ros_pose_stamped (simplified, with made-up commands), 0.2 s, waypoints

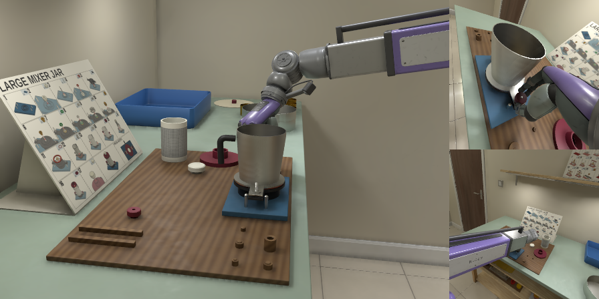R 652 -74 78, -12 15 -98, 81 58 -1, 23, tips 15 28 122, 24 66 123, 6 66 123, -8 32 78, -18 32 70. Base. Camera 707 933 406, 3 -95 -30, -100 -4 2
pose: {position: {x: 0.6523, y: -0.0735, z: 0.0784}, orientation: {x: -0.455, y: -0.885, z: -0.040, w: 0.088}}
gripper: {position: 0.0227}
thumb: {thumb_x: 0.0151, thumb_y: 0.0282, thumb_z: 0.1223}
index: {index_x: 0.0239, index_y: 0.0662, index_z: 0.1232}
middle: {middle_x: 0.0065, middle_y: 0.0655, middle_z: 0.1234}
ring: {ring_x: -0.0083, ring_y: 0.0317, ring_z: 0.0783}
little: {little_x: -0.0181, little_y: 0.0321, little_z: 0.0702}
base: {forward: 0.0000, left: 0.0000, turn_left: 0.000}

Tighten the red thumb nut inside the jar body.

pose: {position: {x: 0.6525, y: -0.0738, z: 0.0779}, orientation: {x: -0.499, y: -0.861, z: -0.044, w: 0.086}}
gripper: {position: 0.0057}
thumb: {thumb_x: 0.0162, thumb_y: 0.0404, thumb_z: 0.1177}
index: {index_x: 0.0229, index_y: 0.0574, index_z: 0.1214}
middle: {middle_x: 0.0065, middle_y: 0.0594, middle_z: 0.1207}
ring: {ring_x: -0.0083, ring_y: 0.0307, ring_z: 0.0749}
little: {little_x: -0.0166, little_y: 0.0311, little_z: 0.0662}
